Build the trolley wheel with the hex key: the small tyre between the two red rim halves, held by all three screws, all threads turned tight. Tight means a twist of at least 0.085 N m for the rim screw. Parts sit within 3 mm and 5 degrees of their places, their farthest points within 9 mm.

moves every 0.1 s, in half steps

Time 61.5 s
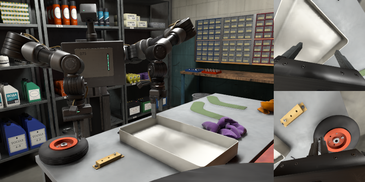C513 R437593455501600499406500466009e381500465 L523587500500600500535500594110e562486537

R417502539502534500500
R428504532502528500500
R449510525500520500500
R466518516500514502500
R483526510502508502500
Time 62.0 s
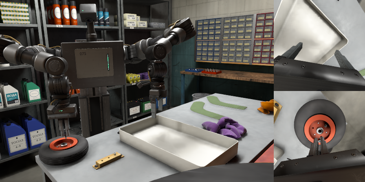C513 R421595462501600499401501488009e364503465 L523587500500600500535500594110e562486537

R492528503
R498522500
R500514500
hold
hold
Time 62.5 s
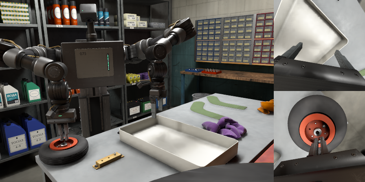C513 R420600463500600500401500489009e364506464 L523587500500600500535500594110e562486537

R500500500
hold
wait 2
R500502502
R502506502
R502508500
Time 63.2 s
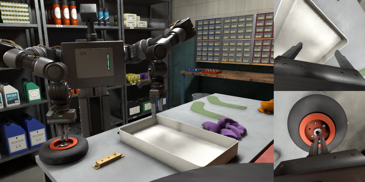C513 R420601463500600500401500489009e364506464 L523587500500600500535500594110e562486537

R500506500
R500504500
hold
R500502500
hold
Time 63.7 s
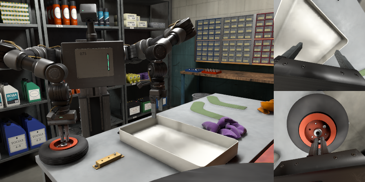C513 R420602463500600500401500489009e364507464 L523587500500600500535500594110e562486537

hold
hold
R500502502
R500504502
R500508500
R500510500
